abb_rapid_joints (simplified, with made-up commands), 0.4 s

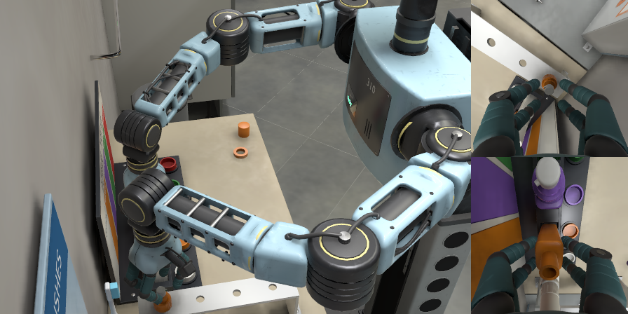R joints 90 4 -102 57 96 -80 -129, 553 -5 927, 0 -1 -100, -100 -3 0, 31, tips 19 -24 130, 19 23 131, -19 24 131, -19 -25 130. L joints 90 42 -94 84 -89 86 79, 541 213 969, 0 -1 -100, 80 60 -1, 28, tips 19 22 131, 19 -22 131, -19 -22 131, -19 22 131. Torso joints 720. Base. Camera 510 823 1789, -13 -74 -66, -99 17 0
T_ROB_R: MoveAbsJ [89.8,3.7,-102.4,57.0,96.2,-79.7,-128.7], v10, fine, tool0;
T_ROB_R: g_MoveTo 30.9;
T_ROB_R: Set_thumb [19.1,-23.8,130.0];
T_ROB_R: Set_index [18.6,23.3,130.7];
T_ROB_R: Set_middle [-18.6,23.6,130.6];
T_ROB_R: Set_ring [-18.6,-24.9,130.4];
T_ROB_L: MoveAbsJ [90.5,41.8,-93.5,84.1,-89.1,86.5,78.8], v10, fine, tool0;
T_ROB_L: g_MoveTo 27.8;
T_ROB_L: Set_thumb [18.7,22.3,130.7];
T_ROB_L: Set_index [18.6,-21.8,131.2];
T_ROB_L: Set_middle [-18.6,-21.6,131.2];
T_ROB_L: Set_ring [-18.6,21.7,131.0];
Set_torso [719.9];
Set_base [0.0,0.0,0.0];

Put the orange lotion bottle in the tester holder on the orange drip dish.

T_ROB_R: MoveAbsJ [89.5,4.3,-102.1,57.1,96.5,-79.6,-129.8], v10, fine, tool0;
T_ROB_R: g_MoveTo 15.4;
T_ROB_R: Set_thumb [18.7,-6.4,124.1];
T_ROB_R: Set_index [18.6,-4.3,119.1];
T_ROB_R: Set_middle [-18.6,-3.9,119.8];
T_ROB_R: Set_ring [-18.6,3.0,119.6];
T_ROB_L: g_MoveTo 27.4;
T_ROB_L: Set_thumb [18.7,21.4,130.4];
T_ROB_L: Set_index [18.6,-21.6,131.5];
T_ROB_L: Set_middle [-18.6,-21.8,131.3];
T_ROB_L: Set_ring [-18.6,21.1,130.6];
Set_base [0.0,-0.1,0.0];
